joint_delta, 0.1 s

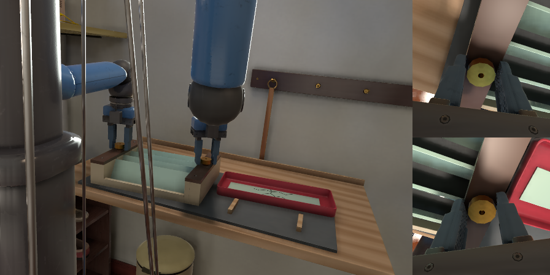R joints -11 2 94 0 -96 165, 446 -148 96, 1 0 -100, 43 -90 0, 38. L joints -12 6 89 0 -95 -165, 466 131 94, 0 0 -100, 5 -100 0, 39. Torso joints 818. Base. Camera -401 -285 390, 95 16 -26, 19 -98 9

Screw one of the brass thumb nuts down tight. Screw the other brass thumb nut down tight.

R501499500500500477508 L500500501500499525507
